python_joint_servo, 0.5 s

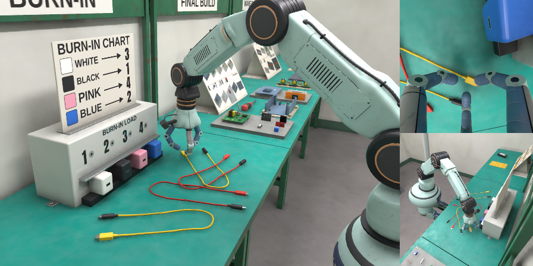R joints 44 39 79 9 53 24, 411 -414 802, 1 -3 -100, 31 -95 3, 33, tips 0 -25 133, 21 12 132, -21 12 132. Torso joints 155. Base. Camera 351 603 1254, 1 -93 -36, -100 -2 3
arm.servo_j([0.760, 0.683, 1.374, 0.150, 0.917, 0.416])
arm.gripper.move(0.033)
arm.move_thumb(0.000, -0.025, 0.133)
arm.move_index(0.021, 0.012, 0.132)
arm.move_middle(-0.021, 0.012, 0.132)
torso.move(0.155)
base.move(0.000, 0.000, 0.000)

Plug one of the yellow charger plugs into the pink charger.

arm.servo_j([0.754, 0.716, 1.382, 0.154, 0.876, 0.414])
arm.gripper.move(0.034)
